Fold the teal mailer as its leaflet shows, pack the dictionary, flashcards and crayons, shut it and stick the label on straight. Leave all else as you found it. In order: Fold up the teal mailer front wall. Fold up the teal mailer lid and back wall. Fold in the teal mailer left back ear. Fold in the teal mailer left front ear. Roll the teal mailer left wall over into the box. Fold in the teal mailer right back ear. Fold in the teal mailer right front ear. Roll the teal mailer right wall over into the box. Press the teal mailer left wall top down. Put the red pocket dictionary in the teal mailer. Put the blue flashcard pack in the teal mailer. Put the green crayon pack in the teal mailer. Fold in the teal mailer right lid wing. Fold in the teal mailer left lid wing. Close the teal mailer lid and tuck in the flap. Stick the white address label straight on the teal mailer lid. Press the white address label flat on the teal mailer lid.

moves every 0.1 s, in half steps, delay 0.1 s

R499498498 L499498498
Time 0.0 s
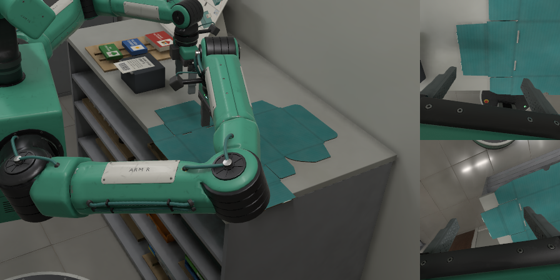C535 R516698536499600500467500594110e521656444 L495718637499600500534500406110e416675684

B495499506
B483496521
B470492538
B461489549
B458488552
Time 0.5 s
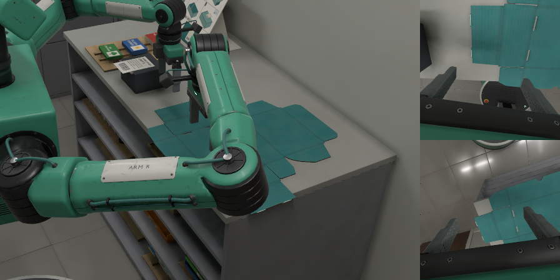C535 R504697542499600500458500591110e519656451 L474718640499600500543500410110e391675679

B464490545
B477494529
hold
hold
hold
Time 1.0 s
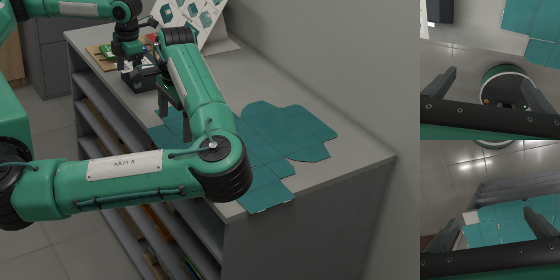C535 R494698546499600499450500586110e516656457 L455718641499600500551500414110e368675672

hold
hold
hold
hold
hold
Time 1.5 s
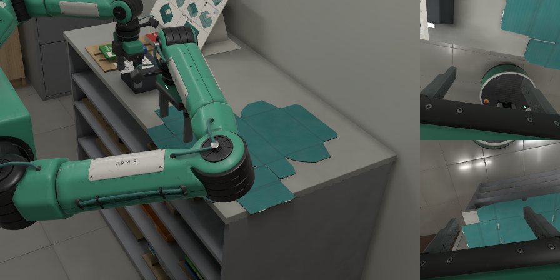C535 R493697546499600500450500586110e516656456 L454718641499600500551500414110e368675672

hold
R497498497
R516506502501500497460 L511500500502510499460
R561526516505500491460 L542508506506532498460
R598544528508500488460 L570514512510550498460
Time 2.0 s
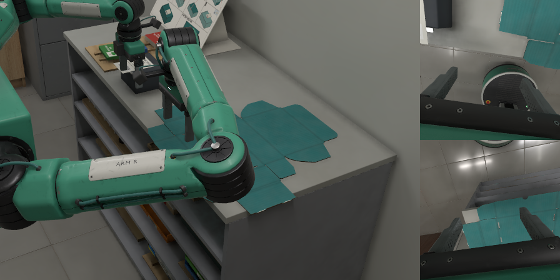C535 R499700548502600501450500586076e516658456 L458719642500600502542501409084e371676672

R614550530510500487460e507532501 L582516514512558497460
R614550530509500485460e506526504 L582514514511560495460
R610548530510500483463 L577514513511560495460
R611548532510498483500 L577514513511560495473
R611548532509500485500 L577516513511560495500
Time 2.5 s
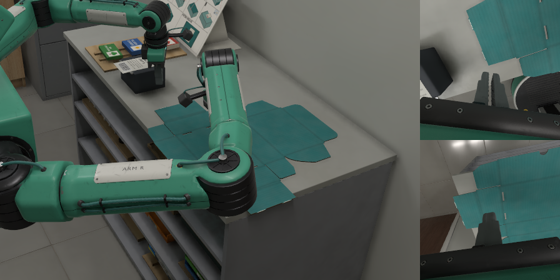C535 R529714556515599509449500586000e518666458 L480723646506599509488510401000e388677668

R613550533509500485500 L580516514513560495500e554498479
R613548533510500483500 L580514516513558495500
R613548531510500483500 L580512514511558495500
R611548532510500483500 L577514513511560495500
R596540527509500485500 L578514515513560495500
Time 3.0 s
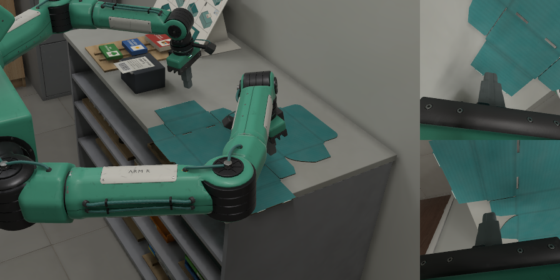C535 R560728564527595516449500586000e519675465 L502728650515598513438520424000e402678662

R550520516 L578514515513560495500
R512502504 L566512512509550496500
L535504505506526498500
R497496499 L509498501503508497500
L498496501
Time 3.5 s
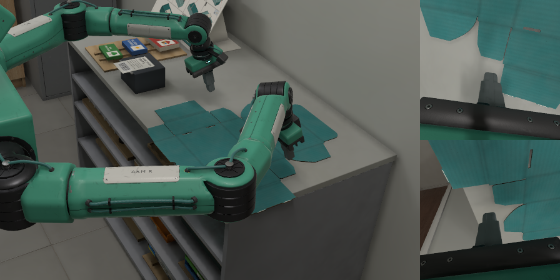C535 R567731566531593518449500586000e520677467 L515731652522597513417525451000e411680657

hold
hold
hold
R497496499 L497496499
R496496500
L497496499
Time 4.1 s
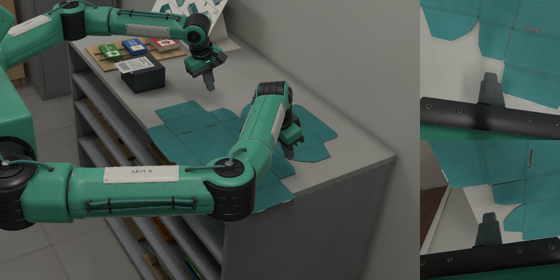C535 R567731566531593518449500586000e520677467 L515731653523597513417526451000e410680657

hold
L497498499
R499500498 L497500499
R502522495e500506504 L497522503
R508550488 L498550510e507518497
R511566485 L500568515
R512566486 L501564513
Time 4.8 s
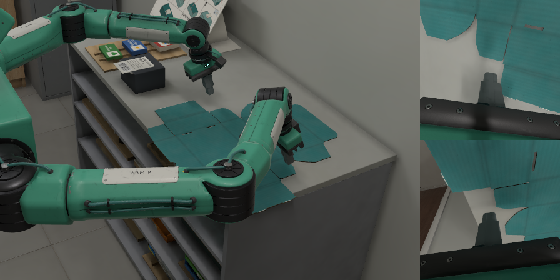C535 R568738565531593518449500586000e520679466 L515738654522597513417526451000e410683657

R504556490 L496556506
R498536494 L494536502
R494522496 L493522499
R495514498 L495514498
R497506499 L497510497
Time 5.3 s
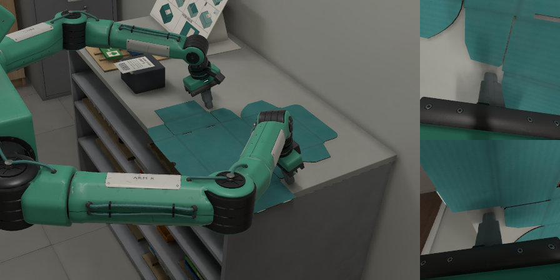C535 R569750563531593518449500586000e520684466 L515749656523596513417527451000e409688658

hold
hold
R477502486 L476506488
R456502473 L452500479
R439502463 L434500467
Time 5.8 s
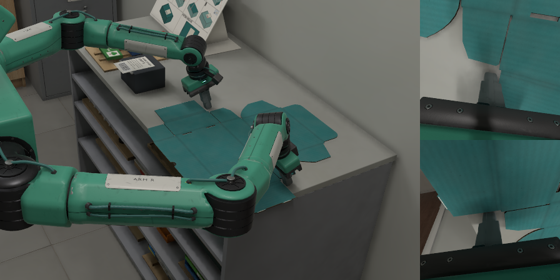C535 R565750561532593519449500586000e520684461 L511749654523596514417527451000e405688660

R433502459 L433500463e457496522
R434504461 L437500463
R440504465 L441500464
R445504467 L447500468
R450504469 L454500474
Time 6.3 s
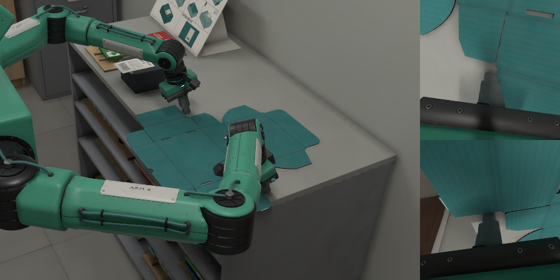C535 R550750552533592519449500586000e518683449 L494749645523596513417526451000e393687666

R462504477 L466500480
R475502487 L479498487
R492488497 L497484497
R502470504 L510466504499500503529
R479444507500500500500e504492509 L517444489496500506500e532472489
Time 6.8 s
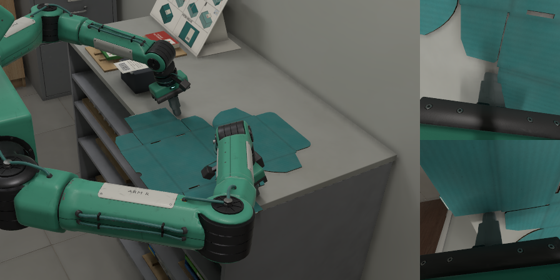C535 R545747549531593518449500586000e518682447 L491746643522597513417526451005e391686667

R441434503501500497500e499476498 L518434460492500512540e547466483
R403456502503500497500e500478500 L523458430491500515540e567482474
R380486503501500497500e502490514 L529494408491500515540e580498464
R370504505501500497500 L535512397491500515533
R368508505501500497500 L535514397491500515500
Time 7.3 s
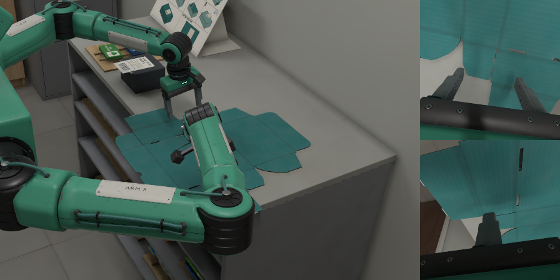C535 R519739551534592520449500586000e518678448 L498739623510599505414511449099e408682659

R368508505501500497500 L533512397491500515500
R367508504501500497500 L529512403493500514500
R367508504501500497500 L518508438495500509500
R368506505503500497500
R366506506
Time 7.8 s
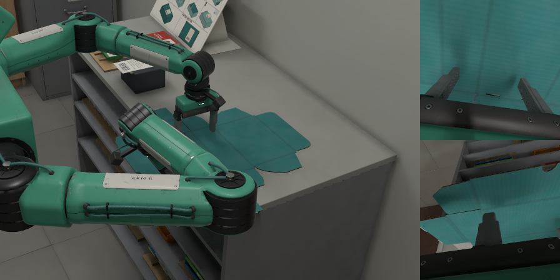C535 R484741552537590522449500586000e520680467 L504742604499600500414500449099e422685648

R376506504501498497500
R425504501
R472502501
hold
hold
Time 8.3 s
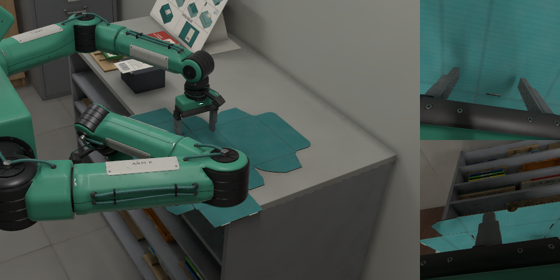C535 R467742553538590523449500586000e518683483 L504742605500600500414500449099e422685648

R495524509501500497500 L500518496e503502497
R492548516504502494500 L501538493500502500500
R493560514503502492500 L501536493
R499560509503500492500 L501520497
R513556510506500493500 L499512498
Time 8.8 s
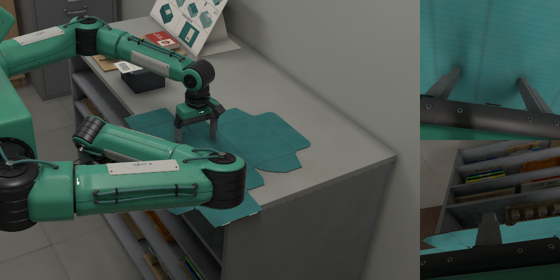C535 R466754556542587524450501586000e517690488 L505748604500600500414500450099e423687647

R523550514506500493500 L497512499
R537540521504500494500 L497510499
R540524522504500494500
R520474511
R500424500
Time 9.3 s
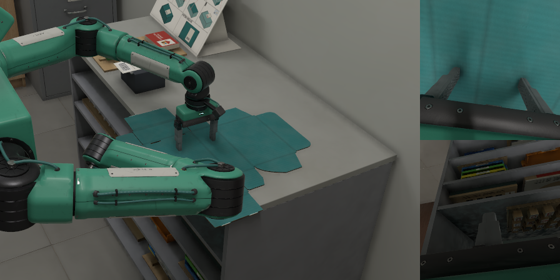C535 R474760561547584527450500586000e517693487 L505749604500600500413500450099e423688647

R501408502
R515416509
R529428518
R535440522
R540454524
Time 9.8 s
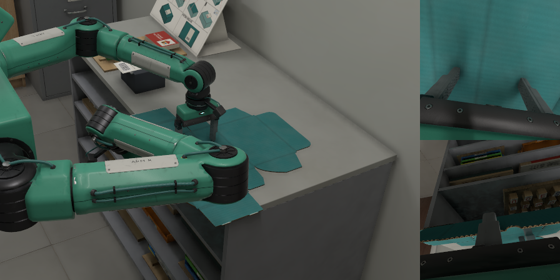C535 R479740564547584527450500586000e518680483 L505749604499600499414499450099e423688647

R546466526
R549480529
R550492531501500497500
R546506528
R542514523
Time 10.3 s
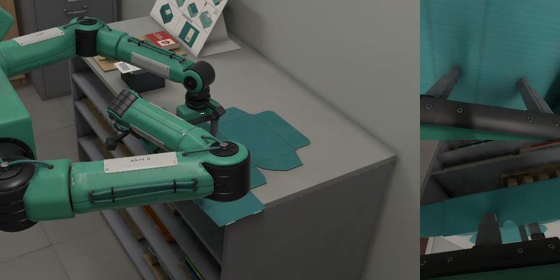C535 R491737571547584527450500586000e518677480 L505749604500600500414500449099e423688647

R537520521
R531524517
R518526512
R509526505
R503528501
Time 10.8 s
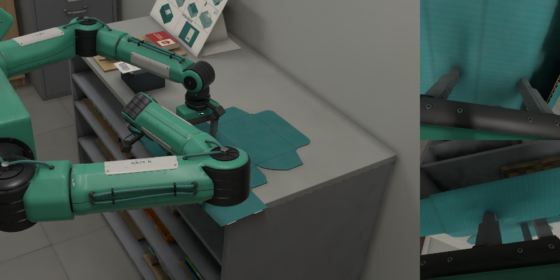C535 R497741574548583528450500586000e519680480 L505749604500600500414500450099e423688647

R500532500
R500532500
hold
hold
R497526497
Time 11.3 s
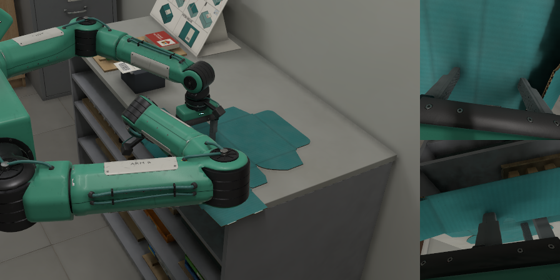C535 R498742575549582529450500587000e519681480 L505749604500600500414500450099e423688647

hold
hold
hold
hold
hold
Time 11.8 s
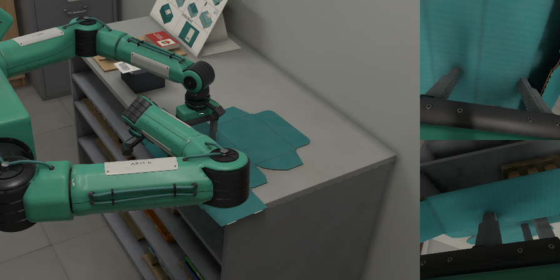C535 R498742575549582529450500586000e519681480 L505749604500600500414500450099e423688647

hold
hold
R494518496
R491500495
R485478489e498480501
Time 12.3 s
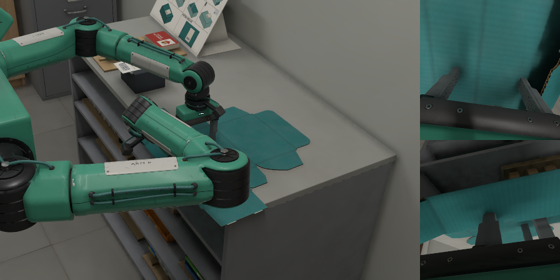C535 R497742574548583528450500586000e519680480 L505749604500600500414500450099e423688647

R465462478
R446456464
R454456448
R476458436499502503500 L495506498
R494464429499512513500 L488492492
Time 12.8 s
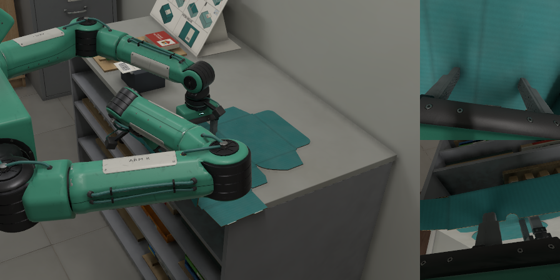C535 R488731564547584528450500587000e519673475 L505749604500600500414500450099e423688647

R509468427501524528500 L476478484
R522472428502538540500 L461478475
R533476430501546549500 L451490466
R540482435501550554500 L448498463
R545486438501550554500 L452500468e487500510
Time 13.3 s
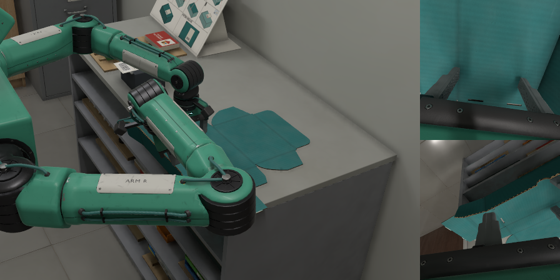C535 R496724545520597517486486598000e518675449 L495746597500600500414500450099e419687651

R548486439500550552500 L470508480e492502506
R549484441500550552500 L488516492e498508501
R553488445503550553500 L497522499e503514497
R561486455503550553500 L500516500501500497500e503510497
R568490471502548551500 L497508499506500489500e493504505
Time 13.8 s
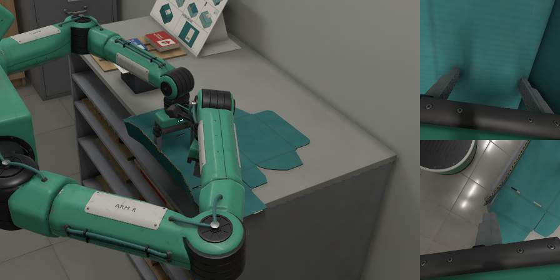C535 R511720530479596519539491592000e512679428 L491749594501600500414501450099e418688651

R574494491502548551510 L498506501509500481500e489500509
R574498512501548554500 L498504501512500478500
R574502526501550554510 L498504501514500477500
R570504533502550551500 L498504501513500475500
R571502535502550551509 L498502501515500474500
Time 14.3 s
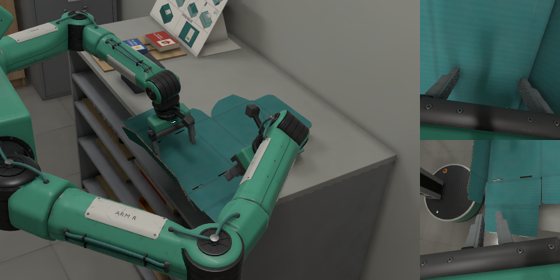C535 R531721533448576538574519564020e513686431 L491748594520597512416524451100e415686654

R569502536502548551500 L500502500513500475500
R570504538502548551510 L500502500512500478500
R569504541502550551500 L501504502507500486500
R565504542502550551510 L501504502
R563506547502550551500 L501506502501500497500
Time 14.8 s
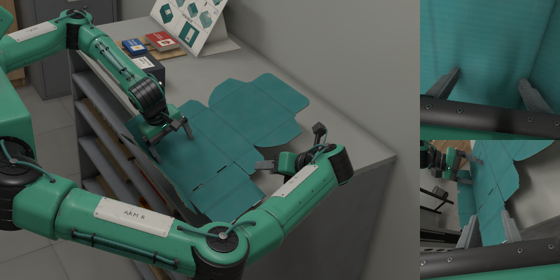C535 R550722542441547566577557528049e516694441 L491747594534592520421540454100e414686655

R559506553502550551505e503528533
R551506561502550551500e502526530
R545508566501548549500
R540508570500536537500
R532508567501522523500
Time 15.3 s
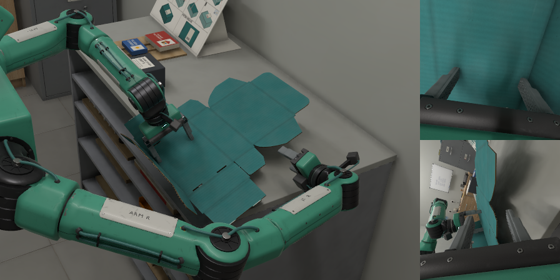C535 R565725558459523588550586501054e517701449 L491747594535592520421540454100e414686655

R517504545
R503500518501504502500
hold
hold
hold
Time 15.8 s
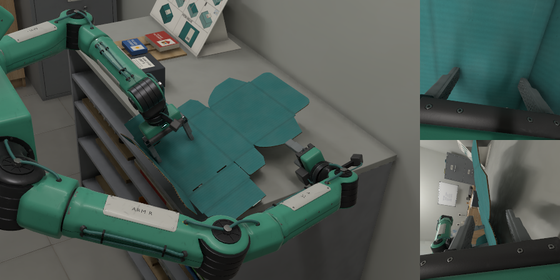C535 R568725564462520590546589499054e517703454 L491747594535592520421540454100e414686655

hold
R496500502
hold
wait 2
R487500531504496505500
R476502562506490510500
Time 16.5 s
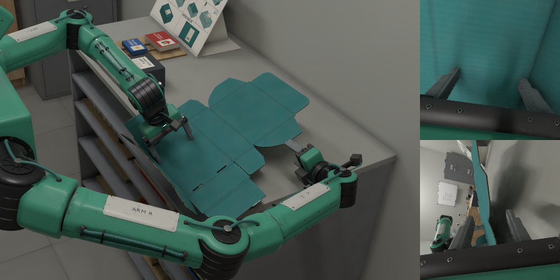C535 R567726566461519590545589501054e517703457 L491747594535592520421540454100e414686655

R469504576507488512500
R472502572509490511486
R469500565511492511500
R464498559512494508500
R462498555511494506500
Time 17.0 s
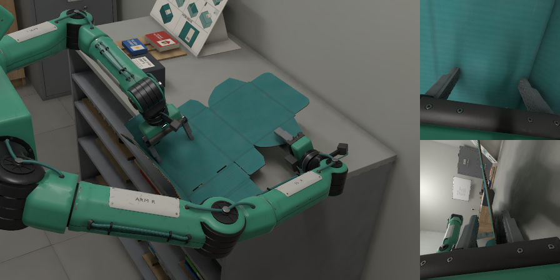C535 R559726584452506587535593513040e515708476 L491747594535592520421540454100e414686655

R464498550509496507472
R476498532506498504500
hold
hold
R499496498502500499488 L503506501
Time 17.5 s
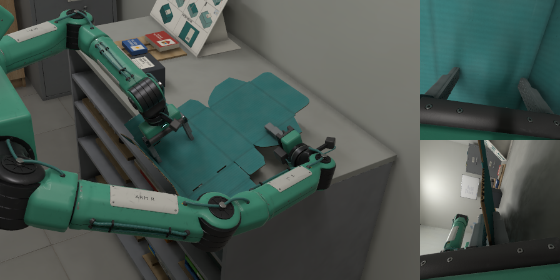C535 R554727591450501586532593518012e514711481 L491747594535592520421540454100e414686655

R494488496507500491500 L506508504499496498500
R489476494512500482500 L510512504500492500500
R485470491516500476500 L510514504499492503500
R483472490521498472500e503498477 L510516504493496505500
R479474487524498468500e504500472 L509516505491496510500e505506496
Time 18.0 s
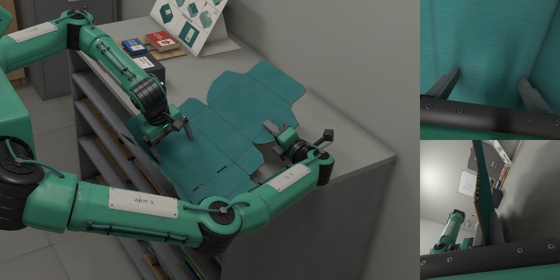C535 R551721590449500586548583529003e515710476 L491747594531593520421537451099e415686654

R474476485525498466500 L509518505489496515500e507506495
R468478481528498462500 L509520505486496519500e507508495
R465482478527498461500 L506520504485498521500e510516492
R462490477524498464500 L506520504483498522500e510520492
R461494475522498469500 L505522502485498521500e510520492
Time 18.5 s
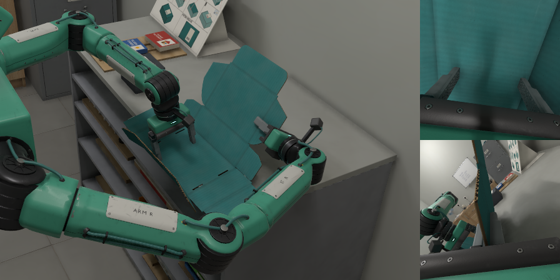C535 R544717585448498585573552545003e515713465 L491748594513599508416515448099e417687653

R459498474520498470500 L503522501487498521500e514520488
R456498473520498470500 L503522501488498518500e510514492
R457496475517498473500 L503520501491498510500e508516492
R460492476515498479500 Le503514497
R464492481510498483500
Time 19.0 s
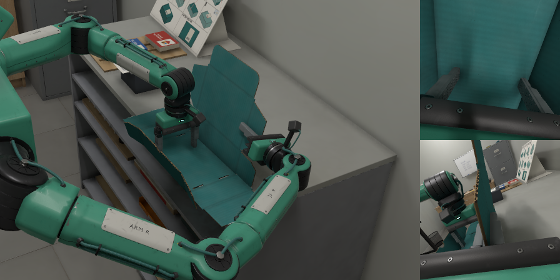C535 R534716578447497585583520552003e512718453 L492749594500600500415500447099e419688651

R472496484508498488500
R482508492
R491518499
R496518502497498503500
R496518502
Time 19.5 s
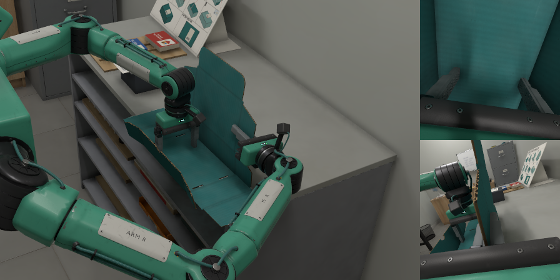C535 R530716576447496585584512553003e511720450 L492749594500600500415500447099e419688651

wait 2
R500524504497500503500
R502530506 L500510504499498498511
L490478517490496491500
R499532503 L476446536480498482500
L461440562477498477500
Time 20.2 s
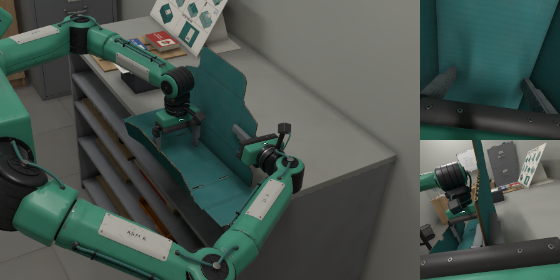C535 R531716576447496585584512553003e511720451 L490746596504600495416500446110e411688656

L451462581477498477500
L446480590476498478500e365516556
L445484592476500478500e360510548
L448486593476500478500
L461488592476498480500
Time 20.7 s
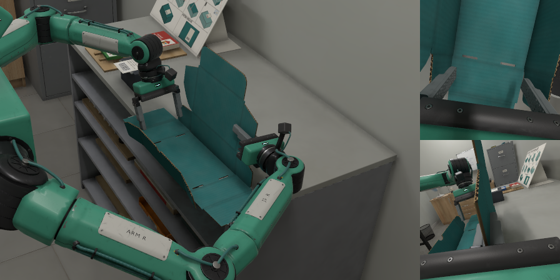C535 R531716576447496585584511553003e511721451 L477737619525593473417506445110e375691671

L505494585476498480500
L545500570479500481500
L541504541486500488500
L516502513
L502498499
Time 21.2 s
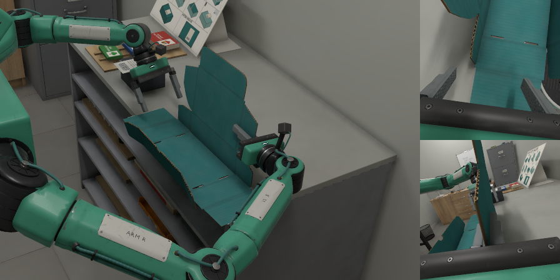C535 R531716576447496585584512553003e511720451 L480737636538582458418508443110e367696672

hold
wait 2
L502500499
L504502498
hold
hold
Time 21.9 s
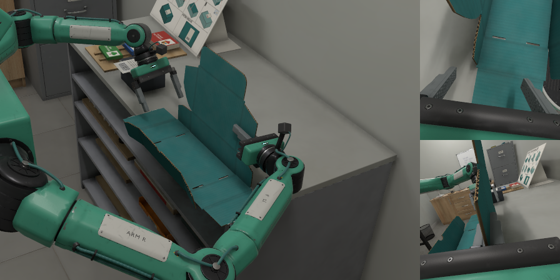C535 R531716576447496585584512553003e511721451 L480737636538582458419509443110e368696671

hold
R496530502 L510504478497500497500
L521508457494498496500e520504496
R496528500 L526510448491498495500
L520508450493498494500
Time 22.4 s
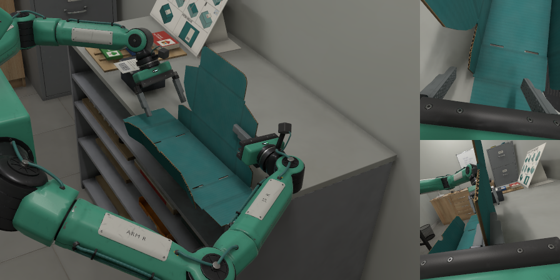C535 R531716576447496585584512553003e511720451 L484738629541580455419508442110e371697671

L489508457495500498500
L461504464500500500480
L460504467505500502500
L478506464509500505460
L502508462510500509467
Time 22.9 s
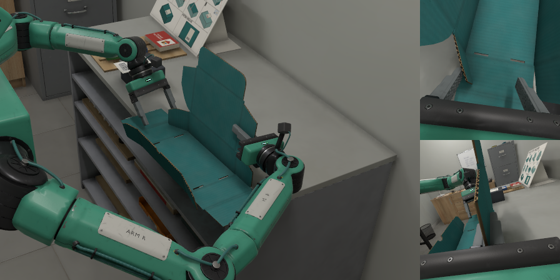C535 R531716576446496584583512554003e511720451 L478740619541581457420509441069e368697671

L520508459510500509480
L528506454512502508500
R498528501 L531506450512502508515e571486488
L533504449509500505500e567490485
L532502452506500504535
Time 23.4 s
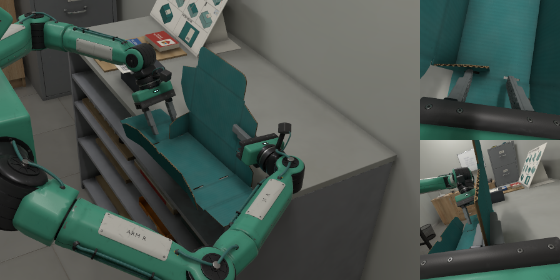C535 R531716576447496584584512553003e511720451 L485741607535587465419509442064e384695668

L526502459
L521502467500500500525
L518502480
L517502489
L511500495
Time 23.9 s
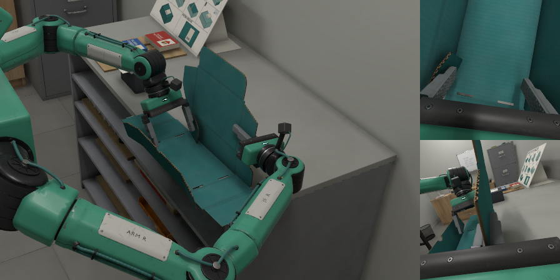C535 R531716576447496585584512553003e511720451 L491742599534588466419509442110e393696665

L500494500500500500476
L480456504501500502500
L458418504504502505470
L435410501508502510500e476440514
L418428495512502514500
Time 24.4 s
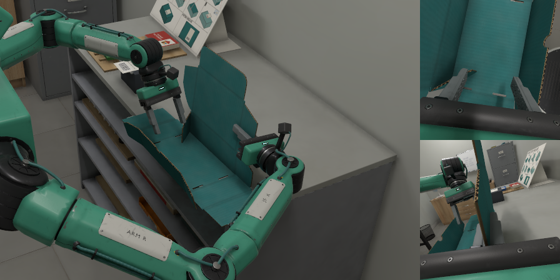C535 R531716576447496585584512553003e511720451 L483728599531590469418508443074e389688667

L400458490514502518500
L390482485512502519500
L385496485512502519500
L385502485514504518500
L390516485513504516500e461488510
